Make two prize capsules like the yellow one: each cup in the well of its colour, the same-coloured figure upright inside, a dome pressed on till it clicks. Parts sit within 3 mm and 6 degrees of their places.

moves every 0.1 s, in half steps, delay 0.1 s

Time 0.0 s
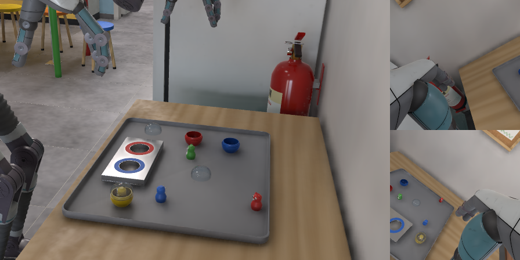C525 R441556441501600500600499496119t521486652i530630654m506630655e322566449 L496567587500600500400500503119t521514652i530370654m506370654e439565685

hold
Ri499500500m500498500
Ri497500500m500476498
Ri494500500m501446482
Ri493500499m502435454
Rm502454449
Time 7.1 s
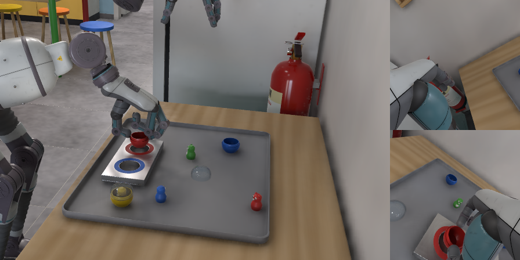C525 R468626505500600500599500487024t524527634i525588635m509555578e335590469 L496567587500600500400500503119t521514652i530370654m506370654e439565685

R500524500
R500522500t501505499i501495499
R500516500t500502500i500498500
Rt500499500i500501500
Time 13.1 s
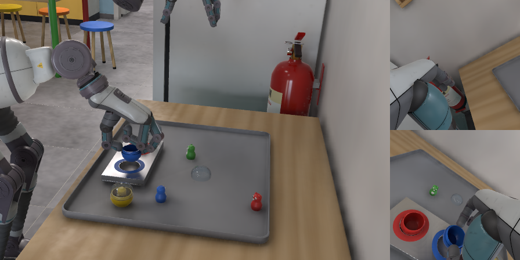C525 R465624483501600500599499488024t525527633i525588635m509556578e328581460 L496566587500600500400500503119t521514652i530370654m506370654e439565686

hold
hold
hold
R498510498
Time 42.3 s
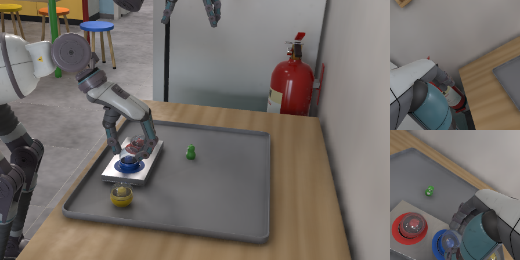C525 R465622483500600500598500479037t522529653i533587655m509587654e328582461 L496567587500600500400500503119t521514652i530370654m506370654e439565686

R498504500
R498508500
R498512500
R498516500
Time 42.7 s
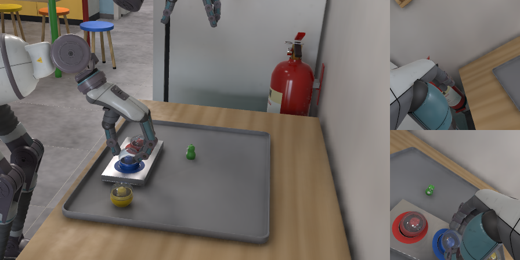C525 R464622483500600500598500479038t522529653i533587655m509587654e327582461 L496567587500600500400500503119t521514652i530370654m506370654e439565685

R500512500
hold
hold
R500512500t500514498i500493499m500494498
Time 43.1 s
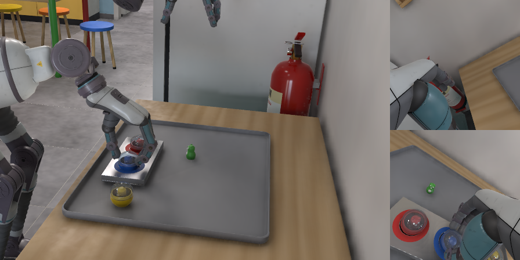C525 R464624483500600500598500479038t522529653i533587655m509587654e327583462 L496566587500600500400500503119t521514652i530370654m506370654e439565685

R500520500t501517496i499492498m500492497
R498524500t501518496i499492498
R498530500m500493498
R500532498
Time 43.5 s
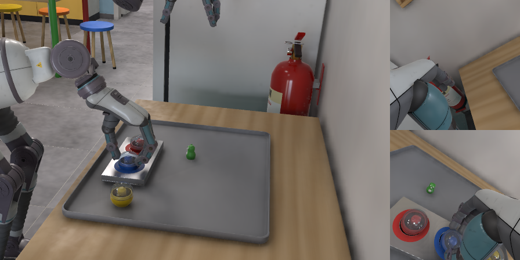C525 R464625483501600500598499479038t521528653i534586654m509586653e327583462 L495566587500600500400500503119t521514652i530370654m506370654e439565686

R500534498
hold
hold
R498514498
R498500498
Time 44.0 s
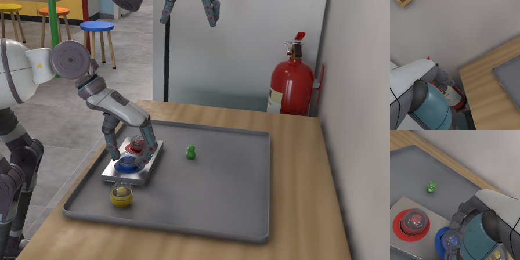C525 R464625483501600500598499479038t521527653i534586654m509586653e327583462 L495567587500600500400500503119t521514652i530370654m506370654e439565686

R502500498
R504500498t501513498i499494499m500494499
R502500500t500504500i500498500m500498500
Rt500499500i500501500m500500499
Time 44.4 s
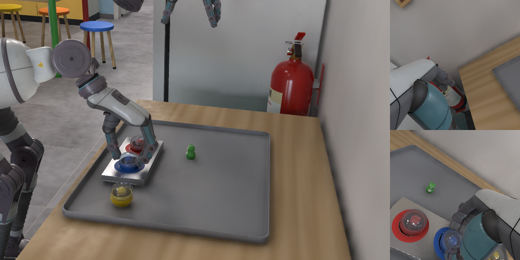C525 R465625483500600500598500479037t521529653i534586654m509587654e327583462 L496567587500600500400500503119t521514652i530370654m506370654e440565685

R500500500m500500499
R500496500t500502500i500499500m500499500
R500478500t500502500i500499500m500499500
R500452500t500499500i500501500m500501500
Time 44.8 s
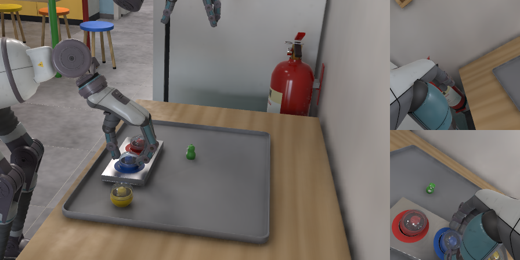C525 R465624483500600500598500479040t521527653i534588654m509588654e327583462 L496566587500600500400500503119t521514652i530370654m506370654e440565685

R500424498t500494500i500506500m500506500
R500406496t500491500i500510500m500510500
R500402496t501489500i500512500m500512500
R498414494t501488500i500512500m500512500
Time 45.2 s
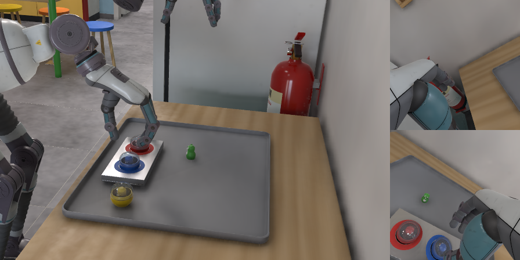C525 R465612483500600500598500479046t521524653i534591654m509591654e330578457 L496566587500600500400500503119t521514652i530370654m506370654e439565685

R497442486t500488500i500511500m500511500
R497470482t500489500i500511500m500511501
R499490486
hold
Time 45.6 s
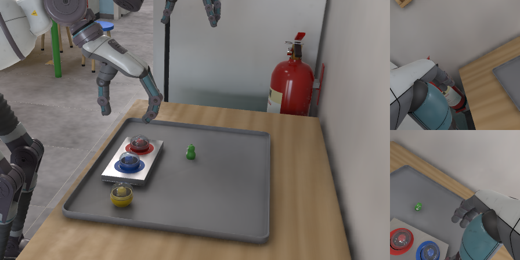C525 R464596480500600500598500479079t521508653i534608655m509608654e332573453 L496566587500600500400500503119t521514652i530370654m506370654e439565686

hold
hold
hold
hold
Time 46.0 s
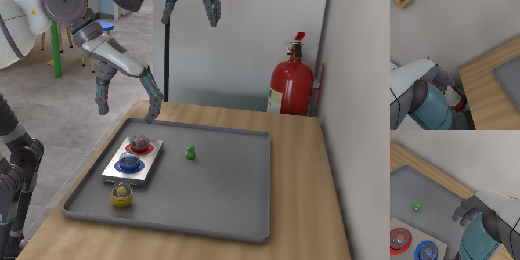C525 R464595480500600500598500479086t521505653i534612654m509612655e333573452 L496566587500600500400500503119t521514652i530370654m506370654e439565685

hold
hold
hold
hold
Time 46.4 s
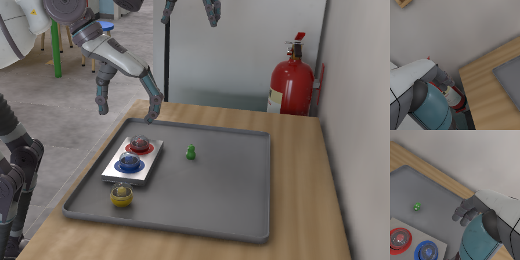C525 R464595480500600500598500479086t521505653i534612654m509612655e333573452 L496566587500600500400500503119t521514652i530370654m506370654e439565685

done
